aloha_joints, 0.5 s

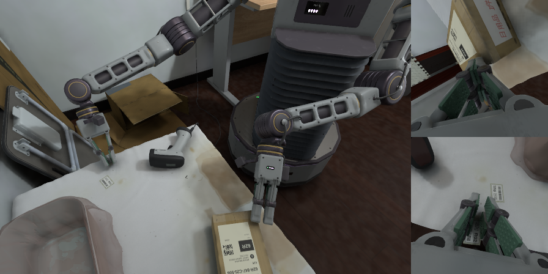R joints 35 44 -3 39 79 -78 94, 643 -614 30, 45 49 -75, 74 -68 0, 13. L joints 43 -8 -56 62 -19 -65 155, 733 -115 85, 82 6 -57, -57 -1 -82, 0. Torso joints 64. Camera 991 -193 606, -67 -17 -72, -26 97 1
[0.743, -0.138, -0.984, 1.083, -0.323, -1.142, 2.705, 0.00, 0.607, 0.775, -0.047, 0.689, 1.376, -1.355, 1.638, 0.12, 0.064]

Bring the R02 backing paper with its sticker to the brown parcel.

[0.744, -0.142, -0.986, 1.070, -0.323, -1.140, 2.705, 0.00, 0.610, 0.773, -0.052, 0.680, 1.369, -1.352, 1.637, 0.12, 0.064]
